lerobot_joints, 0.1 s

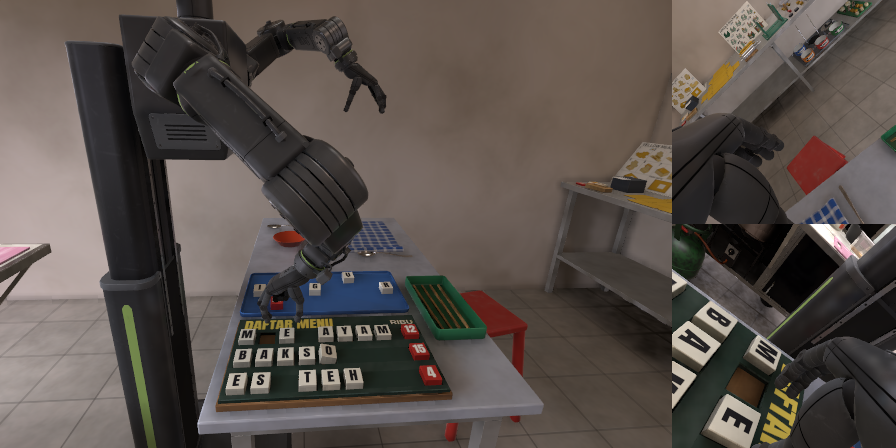R joints 55 44 -110 112 86 -67 -105, 213 -154 58, 0 0 -100, -99 15 0, 48, tips 13 9 105, 20 70 106, 5 70 105, -8 34 52, -18 34 46. L joints 147 60 -127 135 83 -69 73, 429 202 470, 0 0 -100, -100 0 0, 81, tips 13 10 103, 18 -89 104, 3 -90 105, -11 -90 102, -24 -88 86. Torso joints 831. Base. Camera 241 -796 482, 11 94 -32, 99 -11 3
{"right_j1.pos": 54.9, "right_j2.pos": 43.8, "right_j3.pos": -109.9, "right_j4.pos": 111.7, "right_j5.pos": 85.7, "right_j6.pos": -67.2, "right_j7.pos": -104.7, "right_grip.pos": 60, "right_thumb_x.pos": 12.9, "right_thumb_y.pos": 9.1, "right_thumb_z.pos": 104.7, "right_index_x.pos": 19.7, "right_index_y.pos": 69.8, "right_index_z.pos": 105.6, "right_middle_x.pos": 5.3, "right_middle_y.pos": 69.8, "right_middle_z.pos": 105.4, "right_ring_x.pos": -8.3, "right_ring_y.pos": 34.1, "right_ring_z.pos": 51.5, "right_little_x.pos": -18.4, "right_little_y.pos": 33.8, "right_little_z.pos": 45.5, "left_j1.pos": 147.3, "left_j2.pos": 59.9, "left_j3.pos": -127.3, "left_j4.pos": 134.7, "left_j5.pos": 83.3, "left_j6.pos": -69.1, "left_j7.pos": 72.7, "left_grip.pos": 100, "left_thumb_x.pos": 12.6, "left_thumb_y.pos": 10.4, "left_thumb_z.pos": 103.3, "left_index_x.pos": 17.7, "left_index_y.pos": -89.1, "left_index_z.pos": 104.2, "left_middle_x.pos": 3.3, "left_middle_y.pos": -89.6, "left_middle_z.pos": 105.2, "left_ring_x.pos": -10.5, "left_ring_y.pos": -90.1, "left_ring_z.pos": 102.1, "left_little_x.pos": -23.7, "left_little_y.pos": -87.9, "left_little_z.pos": 85.7, "t1.pos": 831.4, "forward.pos": 0.0, "left.pos": 0.0, "turn_left.pos": 0.0}

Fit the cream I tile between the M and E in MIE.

{"right_j1.pos": 50.9, "right_j2.pos": 43.6, "right_j3.pos": -107.5, "right_j4.pos": 115.6, "right_j5.pos": 81.3, "right_j6.pos": -55.9, "right_j7.pos": -83.3, "right_grip.pos": 63, "right_thumb_x.pos": 13.0, "right_thumb_y.pos": 7.8, "right_thumb_z.pos": 104.6, "right_index_x.pos": 19.7, "right_index_y.pos": 71.1, "right_index_z.pos": 105.5, "right_middle_x.pos": 5.3, "right_middle_y.pos": 70.9, "right_middle_z.pos": 105.4, "right_ring_x.pos": -8.3, "right_ring_y.pos": 34.1, "right_ring_z.pos": 53.5, "right_little_x.pos": -18.4, "right_little_y.pos": 33.8, "right_little_z.pos": 48.5, "left_j1.pos": 147.3, "left_j2.pos": 59.9, "left_j3.pos": -127.3, "left_j4.pos": 134.6, "left_j5.pos": 83.4, "left_j6.pos": -69.2, "left_j7.pos": 72.6, "left_grip.pos": 100, "left_thumb_x.pos": 12.6, "left_thumb_y.pos": 10.4, "left_thumb_z.pos": 103.3, "left_index_x.pos": 17.7, "left_index_y.pos": -89.1, "left_index_z.pos": 104.2, "left_middle_x.pos": 3.3, "left_middle_y.pos": -89.6, "left_middle_z.pos": 105.2, "left_ring_x.pos": -10.5, "left_ring_y.pos": -90.1, "left_ring_z.pos": 102.1, "left_little_x.pos": -23.7, "left_little_y.pos": -87.9, "left_little_z.pos": 85.7, "t1.pos": 830.9, "forward.pos": 0.0, "left.pos": 0.0, "turn_left.pos": 0.0}
